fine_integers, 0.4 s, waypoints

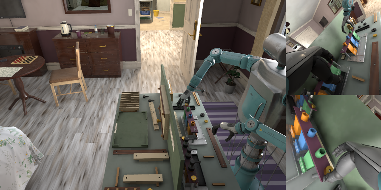R 492 -262 127, 0 -1 -100, 87 49 -1, 74, tips 10 1 124, 21 89 125, 4 89 125. L 360 170 215, 16 -14 -98, -75 63 -21, 58, tips 15 -10 124, 22 -83 126, 4 -83 125. Base. Camera 808 1017 1050, 1 -84 -54, -100 0 -2
49249,-26157,12742,15834,27131,-97,7354,1031,75,12412,2110,8935,12530,361,8922,12528,35962,16994,21480,-12809,27585,-3003,5797,1478,-1025,12417,2162,-8342,12593,386,-8301,12542,0,0,0

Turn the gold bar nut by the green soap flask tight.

51805,-24734,12823,15885,27105,2,6448,2131,975,12512,2105,8956,12540,365,8942,12530,36031,17117,21433,-12815,27591,-3018,5863,1486,-1009,12417,2159,-8364,12593,388,-8322,12546,-16,22,7
